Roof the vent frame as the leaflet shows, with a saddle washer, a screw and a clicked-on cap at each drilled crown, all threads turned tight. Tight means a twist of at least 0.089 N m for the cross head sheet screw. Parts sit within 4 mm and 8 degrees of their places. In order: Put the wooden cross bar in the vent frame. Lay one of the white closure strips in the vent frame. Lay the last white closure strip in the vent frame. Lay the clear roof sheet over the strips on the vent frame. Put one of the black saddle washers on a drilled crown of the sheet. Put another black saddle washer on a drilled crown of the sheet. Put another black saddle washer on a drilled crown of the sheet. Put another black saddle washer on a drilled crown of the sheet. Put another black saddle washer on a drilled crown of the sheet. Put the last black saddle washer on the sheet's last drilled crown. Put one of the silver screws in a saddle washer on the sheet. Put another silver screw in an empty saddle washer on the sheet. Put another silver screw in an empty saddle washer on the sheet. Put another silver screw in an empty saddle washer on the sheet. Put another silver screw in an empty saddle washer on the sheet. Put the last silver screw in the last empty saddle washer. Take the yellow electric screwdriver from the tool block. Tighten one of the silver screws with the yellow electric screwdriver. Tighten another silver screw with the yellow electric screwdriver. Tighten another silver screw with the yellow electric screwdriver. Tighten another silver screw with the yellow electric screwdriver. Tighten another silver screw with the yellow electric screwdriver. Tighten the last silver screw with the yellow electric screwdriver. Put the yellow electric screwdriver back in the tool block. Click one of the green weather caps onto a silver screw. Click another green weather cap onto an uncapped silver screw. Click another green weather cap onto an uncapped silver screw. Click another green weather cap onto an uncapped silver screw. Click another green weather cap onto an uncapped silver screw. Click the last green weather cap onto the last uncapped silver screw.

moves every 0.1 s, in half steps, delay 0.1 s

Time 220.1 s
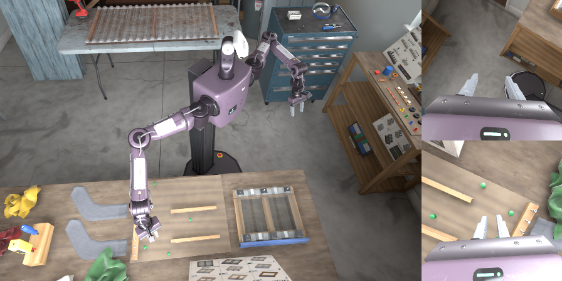C555 R433827332512598483418500443021e426727411 L644802518520593468413501450062e594728603

R397500500499500499500
R415510500
R436520501
R465524500
R486524501
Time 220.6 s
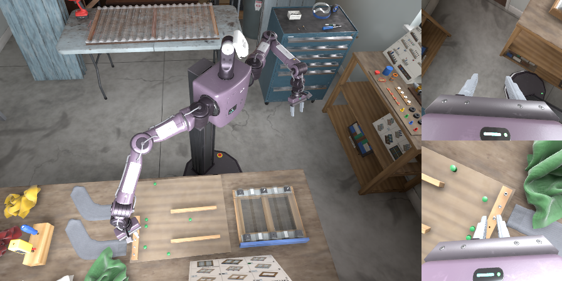C555 R410831331512598483418501443021e428728406 L644802518520593468413501450062e594727603

R497514503
hold
hold
hold
R499498501
